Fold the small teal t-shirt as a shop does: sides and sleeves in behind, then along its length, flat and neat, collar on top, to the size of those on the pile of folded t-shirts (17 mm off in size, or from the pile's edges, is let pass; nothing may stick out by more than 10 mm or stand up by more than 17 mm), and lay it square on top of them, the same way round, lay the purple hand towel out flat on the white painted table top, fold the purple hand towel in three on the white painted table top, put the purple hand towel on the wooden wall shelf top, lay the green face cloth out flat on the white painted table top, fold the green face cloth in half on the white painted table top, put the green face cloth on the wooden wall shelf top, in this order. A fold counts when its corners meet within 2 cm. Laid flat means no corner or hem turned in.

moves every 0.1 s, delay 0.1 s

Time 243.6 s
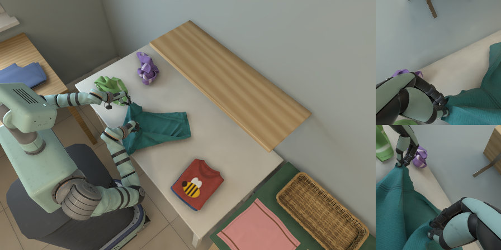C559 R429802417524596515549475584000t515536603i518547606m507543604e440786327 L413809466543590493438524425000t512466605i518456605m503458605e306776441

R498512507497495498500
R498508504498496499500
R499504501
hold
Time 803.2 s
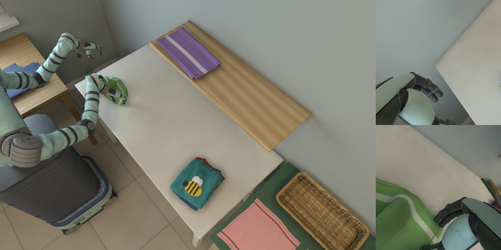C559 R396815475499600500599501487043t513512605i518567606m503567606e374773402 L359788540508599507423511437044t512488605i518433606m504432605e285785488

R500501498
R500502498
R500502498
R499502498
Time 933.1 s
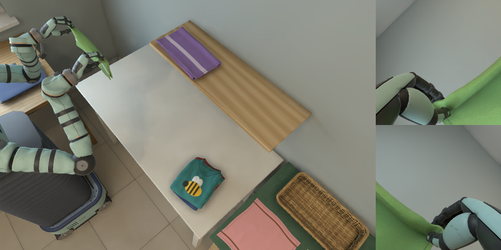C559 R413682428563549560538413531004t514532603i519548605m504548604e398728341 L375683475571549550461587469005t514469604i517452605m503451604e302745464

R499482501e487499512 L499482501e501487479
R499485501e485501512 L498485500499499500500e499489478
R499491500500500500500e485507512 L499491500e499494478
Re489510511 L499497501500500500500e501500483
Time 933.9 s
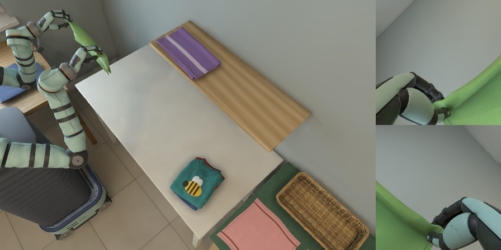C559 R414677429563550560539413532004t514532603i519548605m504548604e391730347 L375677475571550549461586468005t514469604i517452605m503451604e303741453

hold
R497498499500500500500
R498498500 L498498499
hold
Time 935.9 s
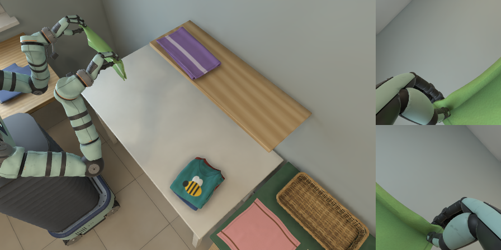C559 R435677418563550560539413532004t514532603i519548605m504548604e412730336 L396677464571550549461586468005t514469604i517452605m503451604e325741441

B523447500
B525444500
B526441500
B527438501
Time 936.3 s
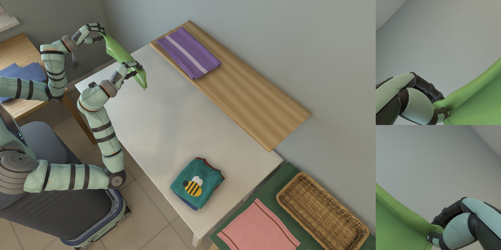C559 R459677405563550560539414532004t514532603i519548605m504548604e436730323 L420677452571550549461586468005t514469604i517452605m503451604e349741429

B528436501
B528435500
B528435500
B528435500
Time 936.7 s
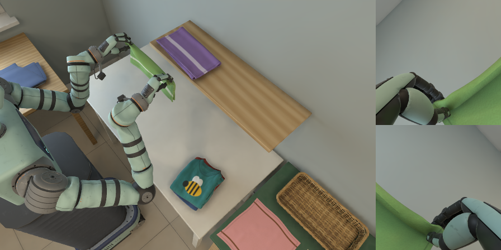C559 R487677391562550560539413532004t514532603i519548605m504548604e464730309 L448677437571550550461586468005t514469604i517452605m503451604e376741414

B527436500
B526439500
B526441500
B525444500
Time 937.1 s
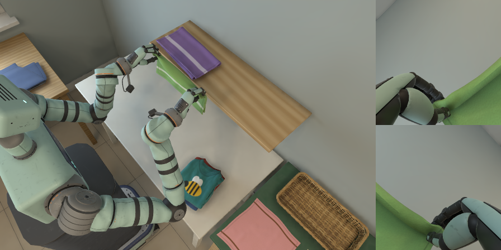C559 R514677376562550560539413532004t514532603i519548605m504548604e490730295 L475677423571550550461586468005t514469604i517452605m503451604e403741401

B523447500
B520452500
B518457500
B517462500
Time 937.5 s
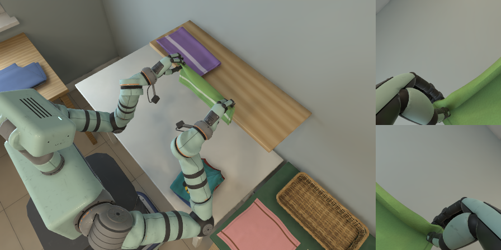C559 R535677366562550560539414532004t514532603i519548605m504548604e511730285 L496677412571550550461586468005t514469604i517452605m503451604e423741390

B514468500
B511474500
B509480500
B506486500
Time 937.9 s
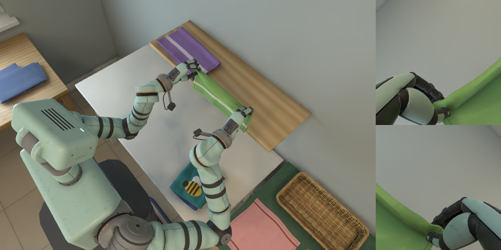C559 R547677360562550560539413532004t514532603i519548605m504548604e523730279 L508677406571550550461586468005t514469604i517452605m503451604e435742384

B503493500
hold
hold
hold
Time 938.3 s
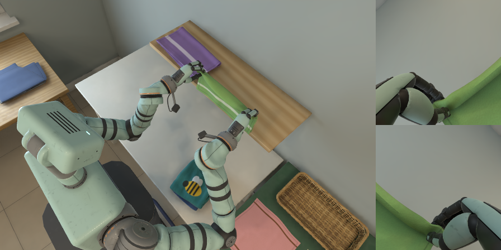C559 R548677359562550560539413532004t514532603i519548605m504548604e525730278 L509677406571550550461586468005t514469604i517452605m503451604e437742383

hold
hold
hold
hold
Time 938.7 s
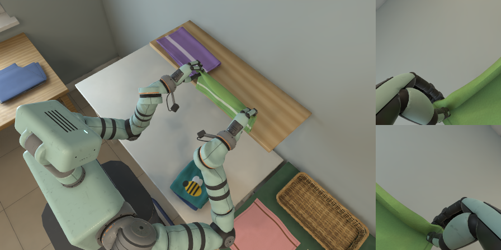C559 R548677359562550560539414532004t514532603i519548605m504548604e525730278 L509677406571550550461586468005t514469604i517452605m503451604e437741383

hold
hold
hold
hold
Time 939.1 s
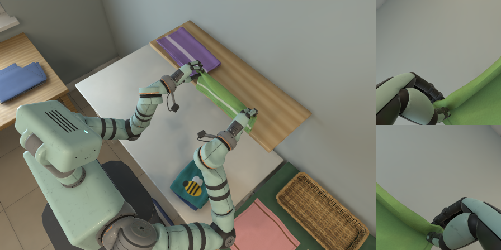C559 R548677359563550560539413532004t514532603i519548605m504548604e525730278 L509677406571550550461586468005t514469604i517452605m503451604e437741383

hold
hold
hold
hold
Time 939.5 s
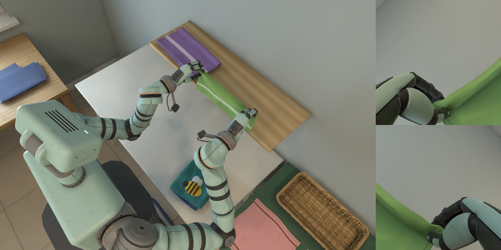C559 R548677359562550560539413532004t514532603i519548605m504548604e525730278 L509677406571550550461586468005t514469604i517452605m503451604e437741383

hold
R499498501 L499499501
R500499502 L500499502e498498509
R502499503 L502499503e497496514
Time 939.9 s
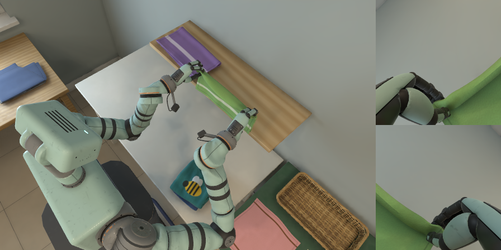C559 R548677360562550560539413532004t514532603i519548605m504548604e525730278 L509677406571550550461586468005t514469604i517452605m503451604e437741384

R504499504 L504499505e497496513
R506500506 L506500506e497495513
R508501507 L508501507e497494515
R510501508 L510500509e496492518
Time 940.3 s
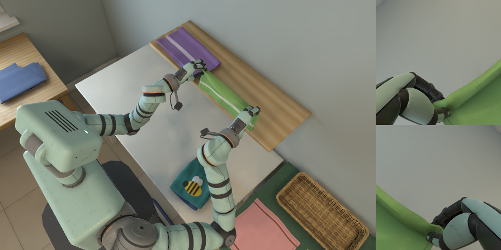C559 R552678362562550560539414532004t514532603i519548605m504548604e525729278 L513678409571550550461586468005t514469604i517452605m503451604e435739390

R513501510500500500500 L512501511e496489521
R515501513 L515501512e495486523
R516501514 L516502514499501501500e496485522
R518502515500500500500 L518502516e499486516
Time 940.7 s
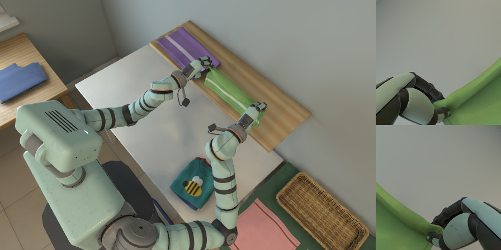C559 R559679368562550560539414532004t514532603i519548605m504548604e526727279 L520679414571551549461586467005t514469604i517452605m503451604e434733399

R520503516 L520503518e501488511
R523503518500500501500 L523502519e504487508
R524503519 L524502519e505485507
R525503520 L525504520
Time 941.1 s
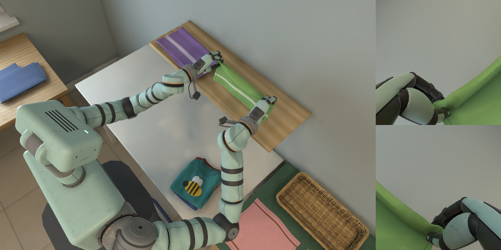C559 R569681376562552559540414532004t514532603i519548605m504548604e527723283 L530681423570552549460586467005t514469604i517452605m503451604e435728403

R525502520500500500500 L525503520500500500500
R523503519 L523503519
R521503517 L521502517500501500500
R518502515500500500500 L519501516500501500500
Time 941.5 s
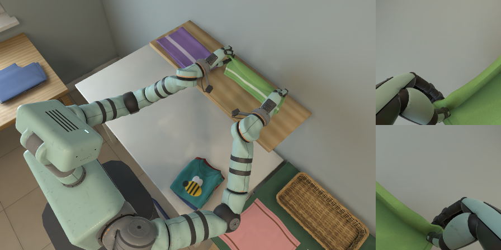C559 R581684385562552559541415533004t514532603i519548605m504548604e528718289 L542684432570552549460585467005t514469604i517452605m503451604e439721404

R517501514 L517501514
R515501512 L515501512500500500500
R512500510499500500500 L513501510
R510500509 L511500508
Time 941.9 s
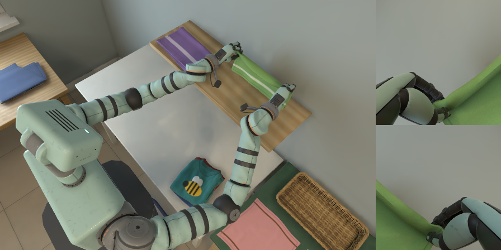C559 R588685391561553559541415533004t514532603i519548605m504548604e528714295 L549685438570553548459585467005t514469604i517452605m503451604e442714404

R509500507 L509500507
R507499505 L507500506
R504499504 L505499504
R502499503 L502499502500500501500
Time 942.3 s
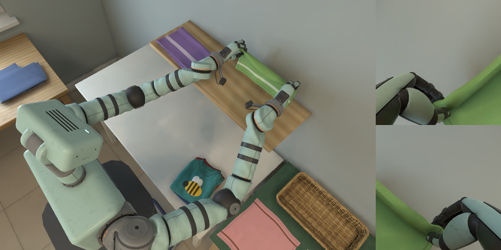C559 R592686394561553559541415533004t514532603i519548605m504548604e527711297 L553686441570552548459585467005t514469604i517452605m503451604e444711403

R501499501 L500498501
L499498500
hold
hold
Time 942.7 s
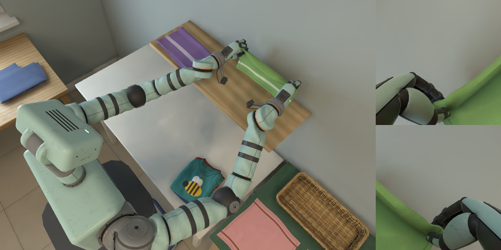C559 R593686394561553559541415533004t514532603i519548605m504548604e527710298 L554686442570553548459585467005t514469604i517452605m503451604e445709403

hold
hold
hold
L497498499
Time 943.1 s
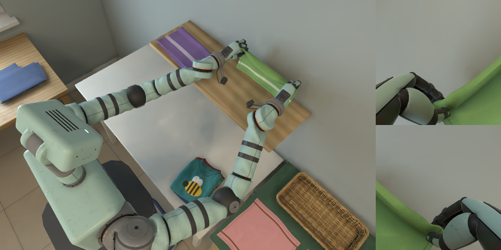C559 R593686394561553559541415533004t514532603i519548605m504548604e527710298 L554686442570553548458585467005t514469604i517452605m503451604e445709403

hold
hold
hold
R498500500 L498501500
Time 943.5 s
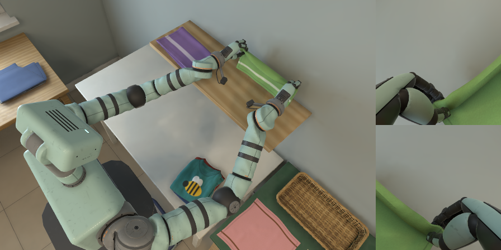C559 R593686394561553559541415533004t514532603i519548605m504548604e527710298 L554686441570553548458585467005t514469604i517452605m503451604e445710403

R498503500500500501500 L498504500499501500500
R498506500 L498506500
R497507500499500501500 L497507499499500500500
R495508498498500502500 L495508498499500501500
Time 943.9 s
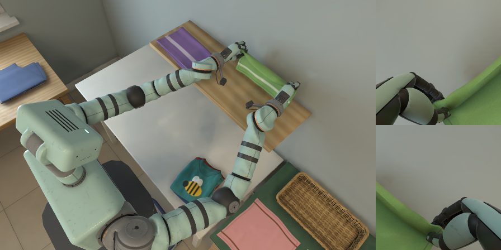C559 R592689395561554558542416534004t514532603i519548605m504548604e527712298 L554689442570554547458584466005t514469604i517452605m503451604e444712403

R494508496498500502500 L494508496498500502500
R493506494498500502500e502503494 L493506495498500503500e496504504
R492505494498500502500e502503493 L491505494498500503500
R491505493498500502500e501504494 L490505494498500502500
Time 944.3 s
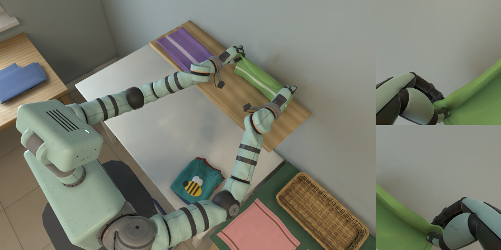C559 R590693393559558556545419537004t514532604i519548605m504548604e527714296 L551693440568558546455581463005t514469604i517452605m503451604e442715404

R490504493499500502500 L491504493498500502500
R491504493499500502500 L491505493498500502500
R491504493498500503500 L490505494498500502500
R491505494497500503500 L491504494498500503500
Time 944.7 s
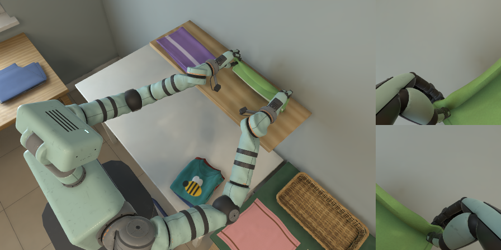C559 R586696390557561555548421538004t514532604i518548605m504548604e527717293 L548696437566561544453579461005t514469604i517452605m503451604e440719404

R491505494498500502500 L491505494498500503500
R491504494498500502500 L491504494498500503500
R492504494498500503500 L492504494498500502500
R493502495498500503500 L493503495498500502500
